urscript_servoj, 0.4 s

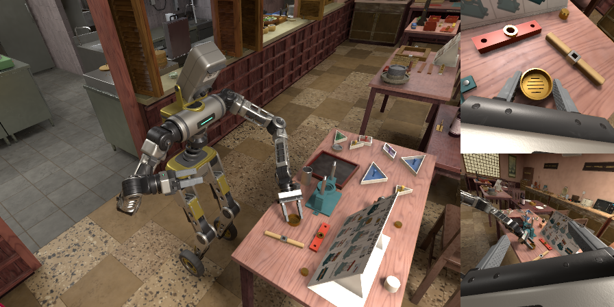R joints -2 46 47 121 -57 77 -58, 352 -310 399, 54 84 -7, 79 -47 40, 110. L joints 60 26 -88 77 -140 26 33, 585 17 25, 59 -50 -64, -64 -76 0, 57. Torso joints 435. Base. Camera 910 -755 1009, -53 60 -60, 78 63 -6
servoj([-0.0297, 0.8111, 0.8219, 2.1048, -0.9897, 1.3509, -1.0083]) # right
rq_move(0) # right
servoj([1.0452, 0.4466, -1.5396, 1.3458, -2.4438, 0.4614, 0.5706]) # left
rq_move(122) # left
set_torso([0.435])
set_base([0.000, 0.000, 0.0000])

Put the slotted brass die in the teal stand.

servoj([-0.0305, 0.8102, 0.8237, 2.1058, -0.9892, 1.3517, -1.0080]) # right
servoj([1.0656, 0.4676, -1.5276, 1.3976, -2.4340, 0.5013, 0.5742]) # left
rq_move(144) # left
set_base([0.000, 0.000, 0.0002])
